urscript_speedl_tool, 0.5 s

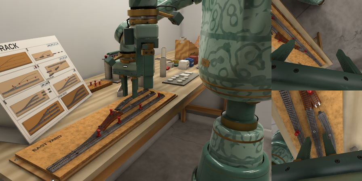R -28 268 773, 0 100 0, -85 0 52, 30. L 16 137 523, -1 100 -1, 12 0 -99, 110. Base. Camera 318, -1 31 95, 100 3 0

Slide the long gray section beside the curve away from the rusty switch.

speedl(in_tool([0.004, -0.009, 0.031, 0.00, 0.00, 0.03]), a=5) # right
rq_move(184) # right
speedl(in_tool([0.000, 0.000, 0.000, 0.00, 0.00, 0.00]), a=5) # left
rq_move(0) # left
set_base([0.000, 0.000, 0.000])
